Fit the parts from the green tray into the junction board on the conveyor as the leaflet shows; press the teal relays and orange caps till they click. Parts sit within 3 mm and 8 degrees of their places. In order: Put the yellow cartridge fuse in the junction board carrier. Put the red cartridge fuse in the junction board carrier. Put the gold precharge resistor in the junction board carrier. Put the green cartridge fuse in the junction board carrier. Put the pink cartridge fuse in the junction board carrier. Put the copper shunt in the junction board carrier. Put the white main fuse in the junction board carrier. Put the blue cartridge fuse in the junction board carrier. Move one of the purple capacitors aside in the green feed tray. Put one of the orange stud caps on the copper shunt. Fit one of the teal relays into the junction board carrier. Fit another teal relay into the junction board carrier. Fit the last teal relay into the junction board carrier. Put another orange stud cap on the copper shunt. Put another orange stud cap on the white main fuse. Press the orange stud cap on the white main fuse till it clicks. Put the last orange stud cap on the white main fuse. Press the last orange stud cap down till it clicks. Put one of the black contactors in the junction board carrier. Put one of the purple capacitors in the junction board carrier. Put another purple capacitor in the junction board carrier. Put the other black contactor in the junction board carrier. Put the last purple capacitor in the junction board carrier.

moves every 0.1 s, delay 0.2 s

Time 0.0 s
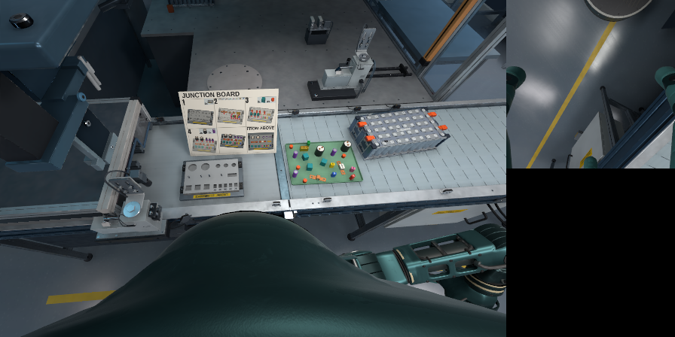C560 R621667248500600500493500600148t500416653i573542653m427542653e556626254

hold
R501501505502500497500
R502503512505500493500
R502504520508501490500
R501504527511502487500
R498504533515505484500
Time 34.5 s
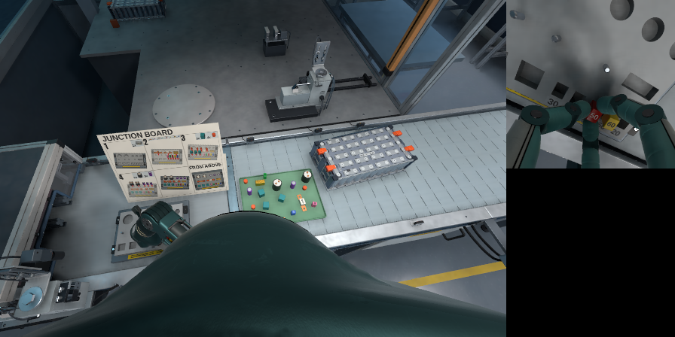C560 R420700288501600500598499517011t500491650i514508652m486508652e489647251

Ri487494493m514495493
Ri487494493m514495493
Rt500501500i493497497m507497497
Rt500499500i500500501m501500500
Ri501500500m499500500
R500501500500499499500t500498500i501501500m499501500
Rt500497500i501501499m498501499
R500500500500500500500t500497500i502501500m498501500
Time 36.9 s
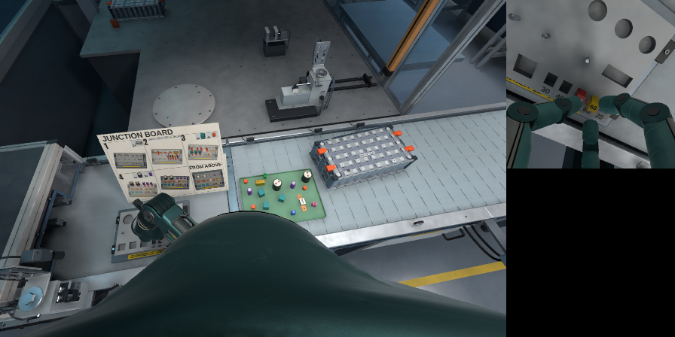C560 R427692293501600500599499517023t500480652i517510651m483510651e492647252

R544500531t500499501i502501501m498501501
R549500534500501500500
R551500536
R551500537
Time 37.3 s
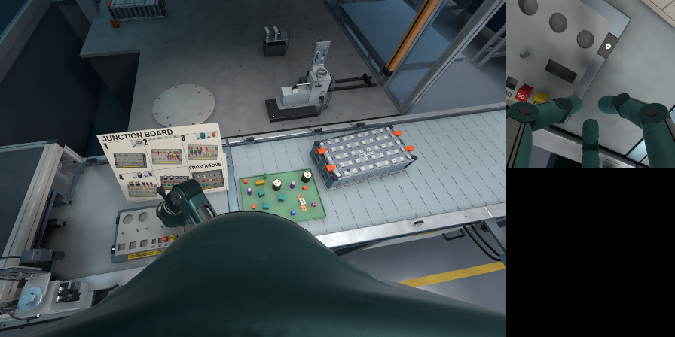C560 R445692305500600500599500516023t500480652i517510652m483510652e495648253

R552500537500501499500
R552500537
R551500536
R550500536501501499500
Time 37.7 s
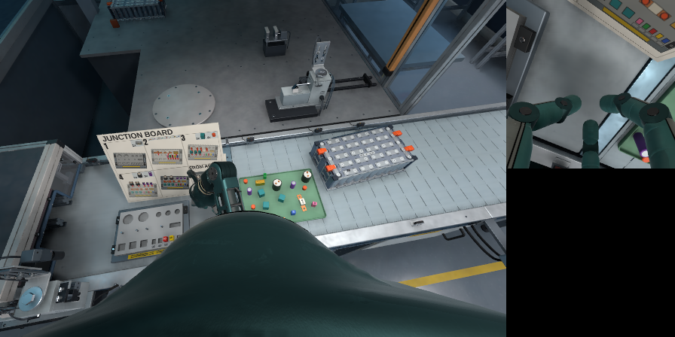C560 R470692323499600499599501515025t500479652i518510652m482510652e497646261

R547500533
R543500530
R537500527
R532500523500501499500
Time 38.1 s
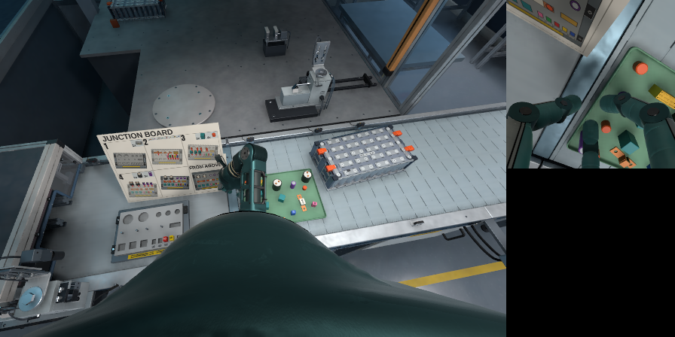C560 R488692335499600500599501514025t500479652i518510652m482510652e503643274

R527500519
R523500516
R517501512
R512502508
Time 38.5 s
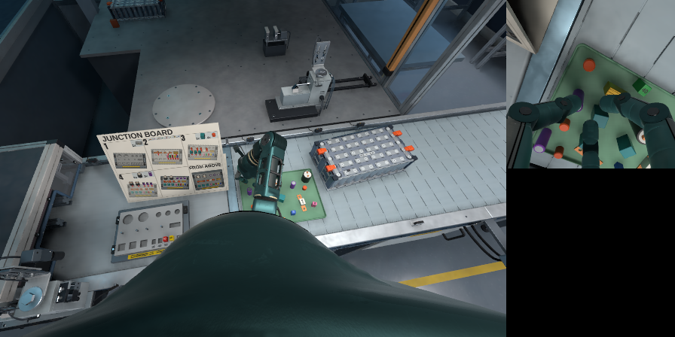C560 R502692345500600500599500513025t500479652i518510652m482510652e508638283

R506501504
hold
hold
R499500500
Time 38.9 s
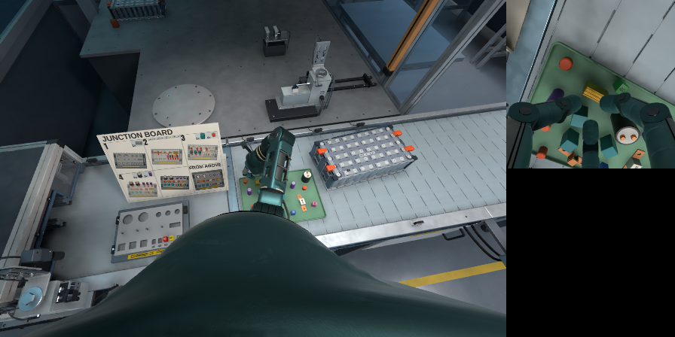C560 R506692348500600500599500513025t500479652i518510652m482510652e509637286

hold
R500505501
R500513501500501501500
R500520501
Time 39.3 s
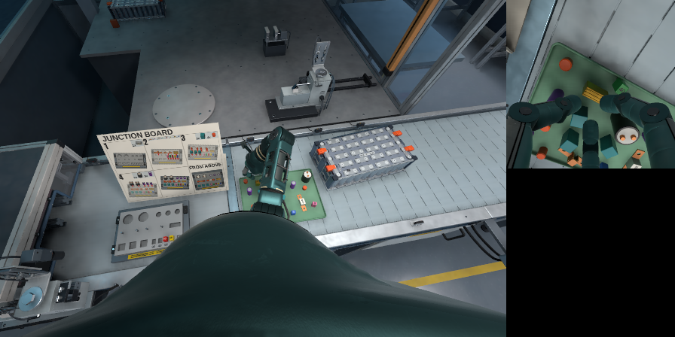C560 R506693348500600500599500513025t500479652i518510652m482510652e509636286

R500522500
R500520500
R500516500
R500509500
